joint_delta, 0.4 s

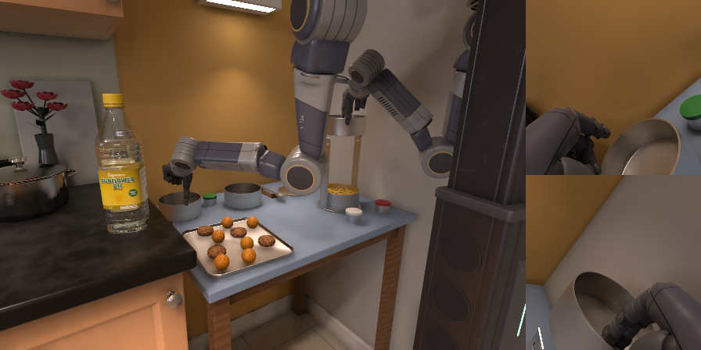R joints -19 19 -32 119 -53 -109 49, 430 -95 325, 35 -19 -92, 80 -45 40, 0, tips 14 40 123, 23 51 126, 6 52 125, -11 43 56, -22 42 51. L joints 1 18 49 77 35 -50 -62, 543 430 112, 37 4 -93, -92 -10 -38, 70, tips 15 11 123, 16 -105 124, 6 -43 77, -10 -40 66, -22 -39 60. Torso joints 697. Base. Camera -395 501 403, 91 -33 -26, -35 -94 0

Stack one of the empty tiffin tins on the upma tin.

R509489505498508517505501t509547466i493472484m497474480r500500500l500500500 L500500500500500500500484t500487501i499514501m500500498r500500500l500500500 B500500500
